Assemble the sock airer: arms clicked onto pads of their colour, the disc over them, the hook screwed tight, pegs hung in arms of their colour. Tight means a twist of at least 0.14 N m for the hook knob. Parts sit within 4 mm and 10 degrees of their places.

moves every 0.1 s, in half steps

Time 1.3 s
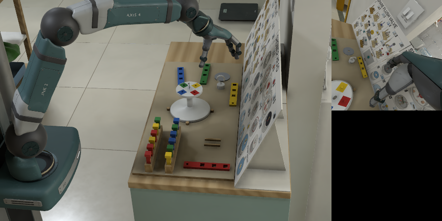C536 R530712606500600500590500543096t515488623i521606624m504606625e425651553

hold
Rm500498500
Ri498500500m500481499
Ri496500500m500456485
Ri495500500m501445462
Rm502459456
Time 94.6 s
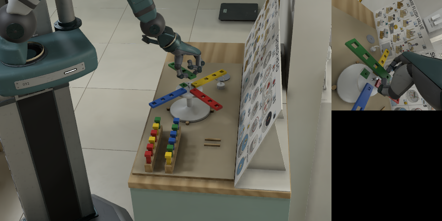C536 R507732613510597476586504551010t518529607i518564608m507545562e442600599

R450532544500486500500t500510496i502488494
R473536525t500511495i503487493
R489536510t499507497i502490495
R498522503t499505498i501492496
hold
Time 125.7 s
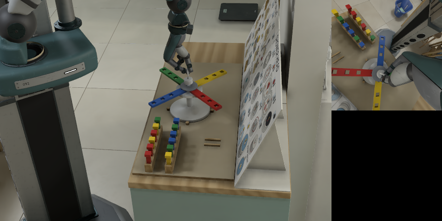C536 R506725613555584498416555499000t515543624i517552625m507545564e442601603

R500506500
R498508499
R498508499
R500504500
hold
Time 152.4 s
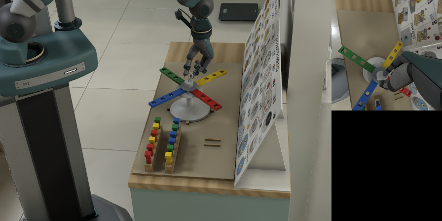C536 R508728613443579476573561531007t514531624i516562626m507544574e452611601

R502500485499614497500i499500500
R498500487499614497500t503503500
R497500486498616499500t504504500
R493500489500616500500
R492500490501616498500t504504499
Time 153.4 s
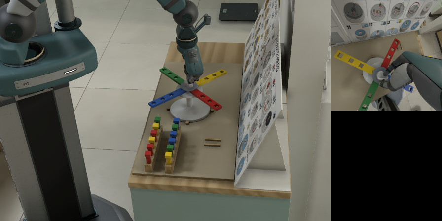C536 R507728611478580556530560426006t514532624i516561625m507544574e446604595

R502500501
Ri500501501
R503500502499484502500
R508500502499458502500
R511496505499428502500
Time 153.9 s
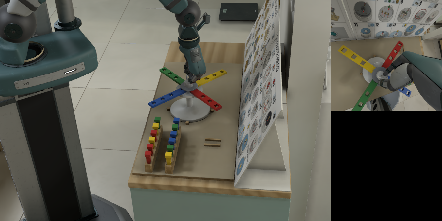C536 R507728611467580550544560433006t516532624i516562626m507544574e447605595

R511486509499404502500
R512476512502390501500
R508470514502384501500t501503500
R503472514502386501500t498499501
R501478514502388501500t497497501
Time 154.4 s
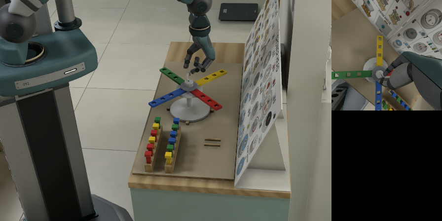C536 R508722612439579499579561501003t518535624i516562626m507544574e449607598

R498488515502386501500t497497500
R494496513502386501500t498498500
R491500511502386501500
R489500510500388500500
R488498509501388498500
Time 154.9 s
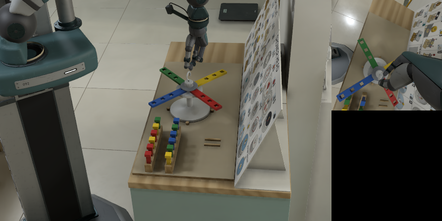C536 R507721614470579447538561570006t516532624i516562626m507544574e448607603

R485498505501386498500
R486500501500386500500
R485500498500388500500
R488500497500390500500
R487502494500392500500
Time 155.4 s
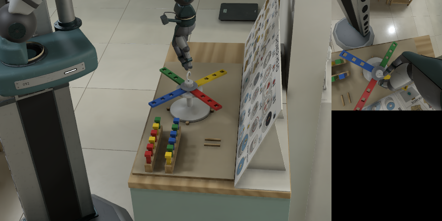C536 R506721614531580448460560569006t516532624i516562626m507544574e443602605

R490508494500406500500
R493518493500424500500
R496526495500456500500
R500530500500490500500
R503526502500524500500
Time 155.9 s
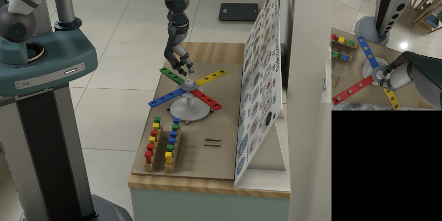C536 R505727613549580465435560546006t516532624i516562626m507544574e442602605

R504516505500552500500
R506506506500574500500
R509502505500586500500
R511502505503592495500
R509500501507594485500
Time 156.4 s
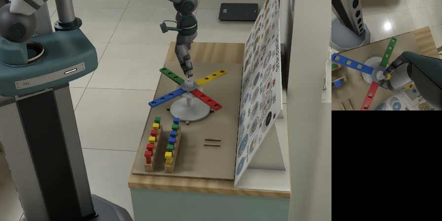C536 R506728614516580442484560578007t514531625i516562626m507544574e446606606

R505498499514592473500
R503498495524588461500
R501498494528586461500t501502499
R501496494530586474500i500499499
R503498495527578491500t502502500i500498499
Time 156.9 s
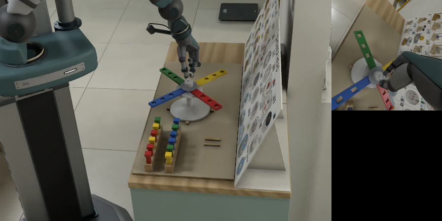C536 R507728613494590457562537569008t513531624i516563626m507544574e442600602

R505498496520562503500t503502500
R505498496515552509500i500497499
R503500495513548510500t504503500i499497499
R503500495512546507500t505504499i499496499
R501500494512546507500t506504499
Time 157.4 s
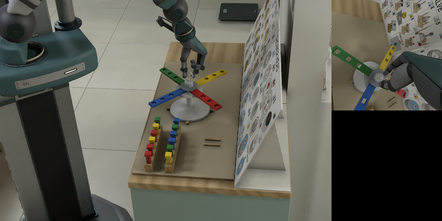C536 R507728613472593478585535539008t512530625i515563625m507544574e443601600

R501498494509536505500t507505499i500496499
R500498496504518500500t508505499i500495499
hold
Rt509506499
Ri500494498
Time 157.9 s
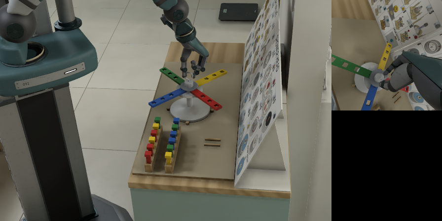C536 R507728613469594484589535529008t512530624i515563626m507544574e443601599

R499500497502506501500t510506499
R499500497503514502500t510507499i500493498
R500500496503516502500t511507499
hold
Rt512508499
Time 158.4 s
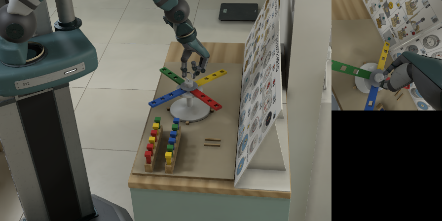C536 R507728612466594489591535522008t513530625i515563625m507544574e443601599

R498498499t512508498i500493499
Rt512509498
Rt513509498
Ri501492498
R499500502497484498500t513510498
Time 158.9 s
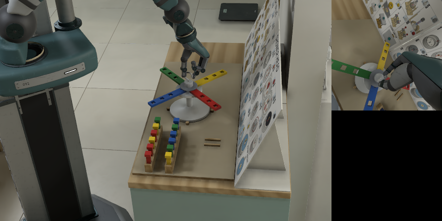C536 R507728612467594489591535523008t514530625i515562626m507544574e443601599

R497500505489458495500t513510497i501492498
R496498507482434491500t512511497
R493498507478420486500
R491490506477422484500t509510497i500494498
R491480506480432483500t507510497
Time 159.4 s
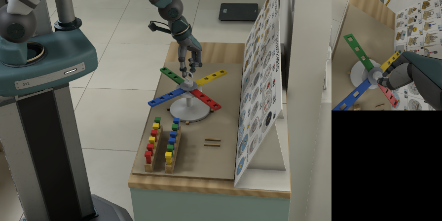C536 R506727613493591459566535566002t521534624i516558625m507544574e441600601

R495468504483448490500t505508497i500499499
R498454503487464499500t502507497i499501499
R501460503492480505500t497502499i499502500
R502480501495492504500t492494502i499504501
Rt492492503i499504502
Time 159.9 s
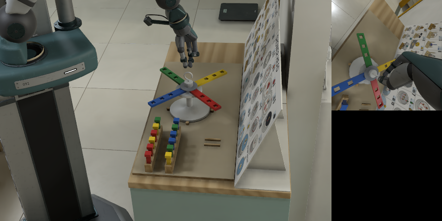C536 R507719613504588452550540577000t520537623i516559625m507544574e436595601

Rt494493502
R498498499500500500500
R497494493502506501500t499492500i500508500
R496486484503516502500t499493500
R491482464509534505500
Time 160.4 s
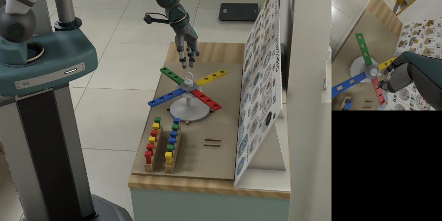C536 R506717611499589454556539573014t515527624i515567626m507544574e435595600

R485484440514558508500
R479490415517582510500
R476496398522598511500
R473508394522602511500
R474526397518598509500
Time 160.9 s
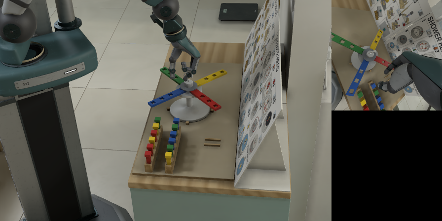C536 R499717589464592487591538517015t515526624i515569626m507544574e432592589

R477548415515580507500
R483572440510554504500
R489588465504530500500
R496592484
R499584495500502500500
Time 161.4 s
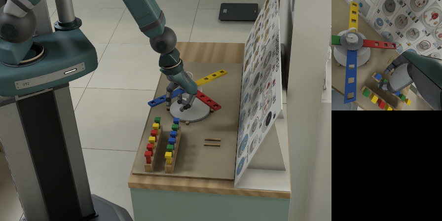C536 R495738579460592506591540487016t515526624i515569626m507544574e443601582

R499572497
R498556499
R498540499
R500524500
R498510499
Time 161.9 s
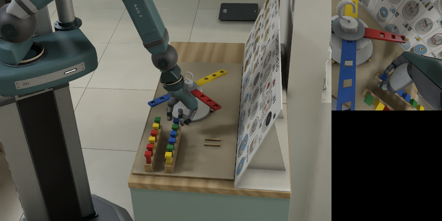C536 R495749579460592506591540487016t515526624i515569626m507544574e451610581

hold
R500500500
hold
Rt500505500i500494500
hold
Rt500505500i500494500
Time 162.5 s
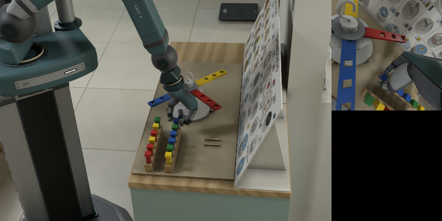C536 R495749579461592506591540487010t515529624i515565626m507544574e452610581

Rt500504500i500494500
Rt500504500i500494500
Rt500501499i500497499
Rt500505499i501494498m500500499
Rt501509497i502491496m500500497
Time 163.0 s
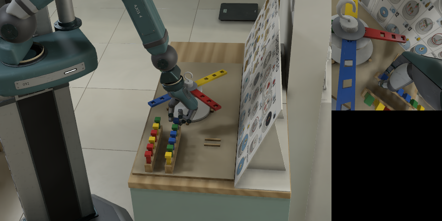C536 R495749579461592506591540487007t515530624i515560626m507544574e452610581

Rt501511497i502490497
Rt501512497m500500497
Rt501511497i501490497m500500497
Rt501510497m500500497
R498488499m500500497
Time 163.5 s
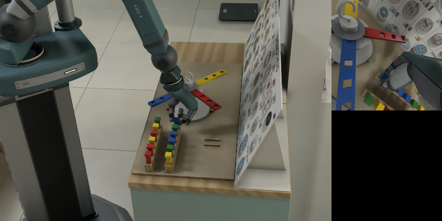C536 R495749579461592506591540487005t515533624i516560625m507544570e452610581

R498466499
R498454499500502500500m500500497
R500458500502504501500
R501464498505520503500m500500497
R503466499511548509500
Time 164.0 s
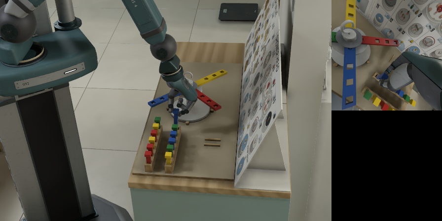C536 R495740579461591510590541482005t515533624i516560625m507544566e446604581

R501470498516574512500m500500497
R500476500517590515500
R499480502516596517500
R494482506513598517500
R490482508510596518500
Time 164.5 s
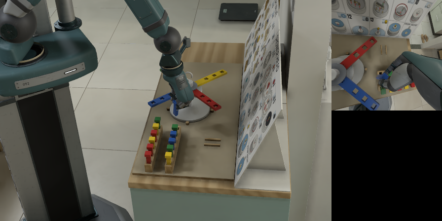C536 R496733581475583551546556431005t515533624i516560625m507544563e443601580

R490482513506594518500
R491480518503592518500
R489478522499590521500
R492478525495588520500
R494476529490586520500
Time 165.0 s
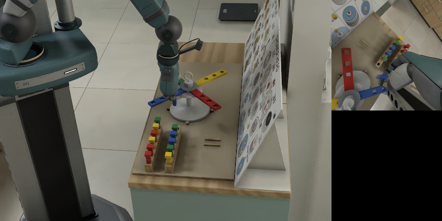C536 R494727586510581558470558424005t515533624i516560625m507544563e440598584

R495476532487582520500
R495476535484578518500
R499478532483566516500
R502484524485550512500
R500492512490530508500
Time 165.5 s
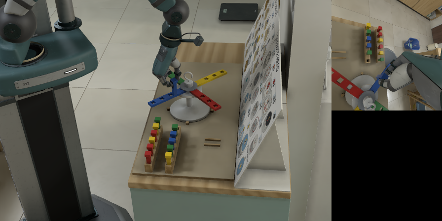C536 R494722594528590533422542454005t516533624i516560625m507544563e440597591

R501496503495514504500
hold
hold
hold
hold
R492502514501492498500
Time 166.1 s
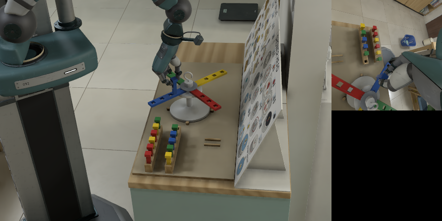C536 R494721595529591530418539458005t516533624i516560625m507544563e440598591

R485506528503484499500
R484510526
R491512511501496498500
R495512501501498498500
R495510501
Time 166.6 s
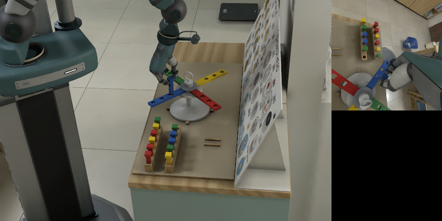C536 R491724599527590533422541452004t516533624i516560625m507544563e440598594

R496510502
R496510502
R499512502
R501516503
R501524503500498500500
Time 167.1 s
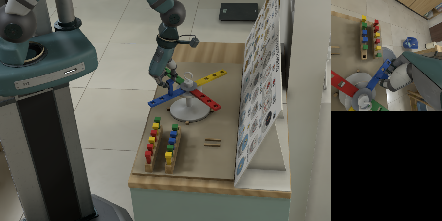C536 R491727600527591533422541452004t516533624i516560625m507544563e441599594

R500532504
R500534504500498500500
R499532506
R498520503
R499508502
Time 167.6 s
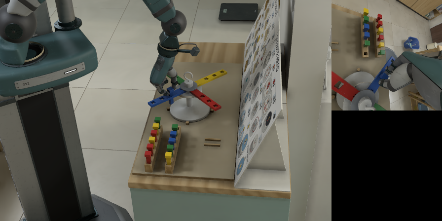C536 R491735601526591533423540451004t515533624i516560625m507544563e446604595

hold
Rt500509498m500501500
Rt500507498i502492497
Rt500502499i500497499m499500500
Rt501499500i500501500m500499500
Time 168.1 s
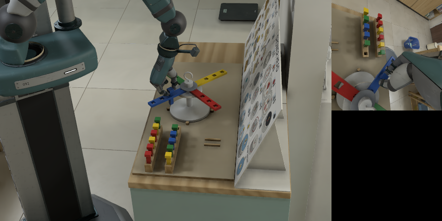C536 R491735601526591533423540451005t515532624i516560625m507545563e446604595

Rt500497500i499503500
Rt500495500i499505500
Rt500493500i500508500m500499505
Rt500496500i500509500
Ri500509500m499500508
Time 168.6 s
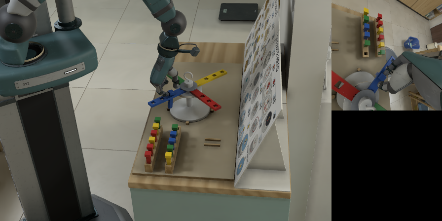C536 R491735601526590533423541451014t515525624i516565625m507543566e446604595

Ri499508501
Rm500500505
R498500499m500500502
R498488499i499507501m500500502
R498478496500496500500i499506501m500500502
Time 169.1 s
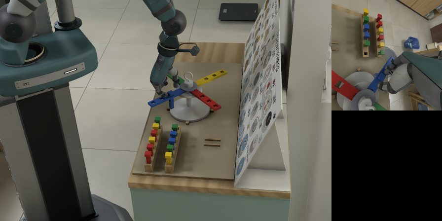C536 R491734601526591533423541451017t515525624i515571625m506543573e445603595

R496474491507482497500i500500501
R495478485511466493500i500496500
R491490476515444488500i500495500
R491500469518426483500
R490508466517412480500
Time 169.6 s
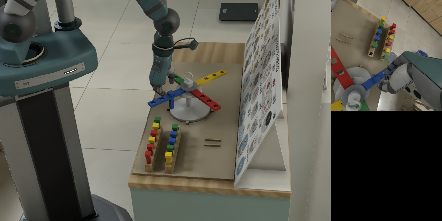C536 R489730597517584552451552431016t515525624i515569626m506543574e440598590

R489510468513406480500
R490510470508404479500
R491508473504400479500
R491508473499398478500
R490508475494396480500
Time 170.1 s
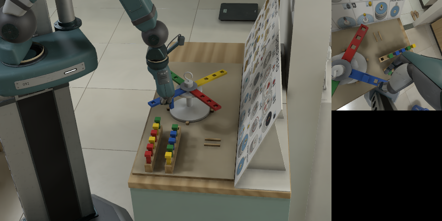C536 R485732589480581556532559426016t515525624i515569626m506543574e439597584

R489506477489396479500
R487508478485396479500
R487516483483404482500
R488528485482418487500
R492548490486446492500
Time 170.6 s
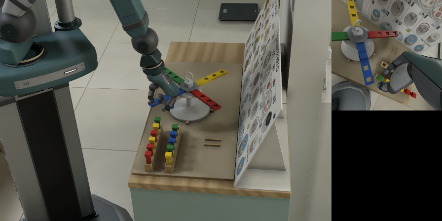C536 R481737582460591515587542476016t515525624i515569626m506543574e439597582

R496562495493472496500
R498558499
R497544501
R497524501
R500508500
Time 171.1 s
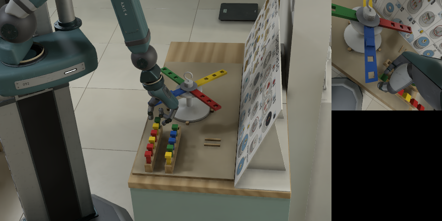C536 R481749581460592507590540486016t515525624i515569626m506543574e448606581

hold
hold
Rt500503501i500493500
hold
R500500500500498500500t500504500i501493499
Rt500506500i501493500
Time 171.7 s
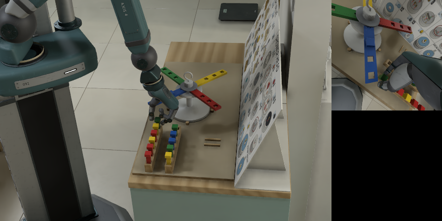C536 R481750581461592507591540486010t515528625i515562626m506543574e448606581

Rt500506500i501494500
Rt500501500i500499500
Rt500504498i500496498m500500499
Rt501508497i501492497m500500497
Rt501511496i502490496
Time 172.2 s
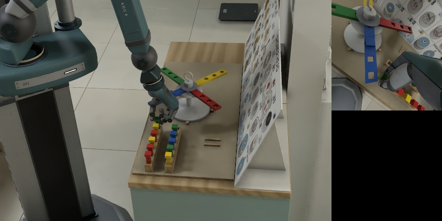C536 R481750581461592507591540486006t515531624i516560625m506543573e448606581

Rt501510497m500500497
Ri502490497m500500497
Rm500500497
R498496499m500500497
R498476499
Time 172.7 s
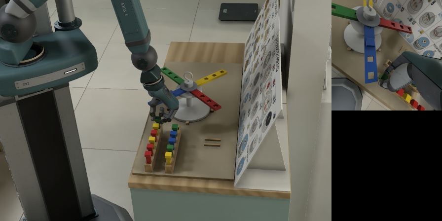C536 R481749581461592507591540486005t516532624i516559625m507543569e448606581

R500452500m500500497
R499424502
R498402503500500500500m500500497
R499390513500496500500
R499392532500488500500m500501498
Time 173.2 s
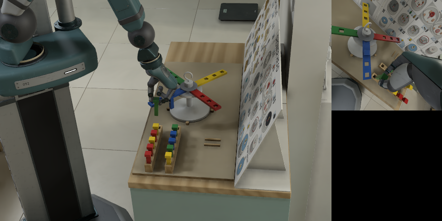C536 R481728582461592507591539487005t515532624i516559625m507544565e431592584

R502416569498474499500
R502446604498460499500
R501476629497452498500
R500492641498448496500
R497500646499448495500
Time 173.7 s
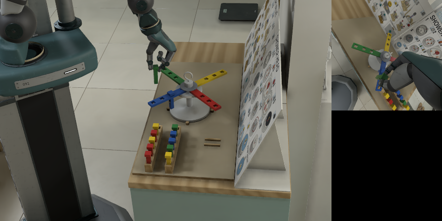C536 R481715608464593491591537519005t515532624i516559625m507545564e421586594

R496502645499450495500
R496508633499456495500
R496516615499464497500
R495528577501478498500
R496532542501490498500
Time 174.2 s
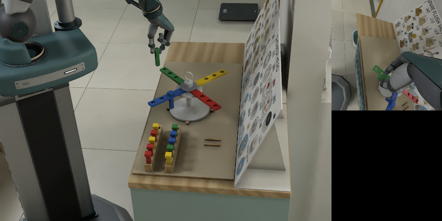C536 R481718636473594478580535549005t515532624i516559625m507545564e425590607

R496524518
hold
hold
hold
R508500510501500498500
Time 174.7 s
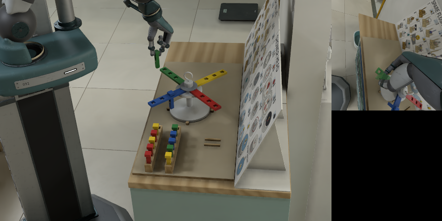C536 R481721638474594478579534551005t515532624i516559625m507545564e426591609

R516502517502498497500
R519504519502498497500
R518504516502500497500
R513506510
R506510501
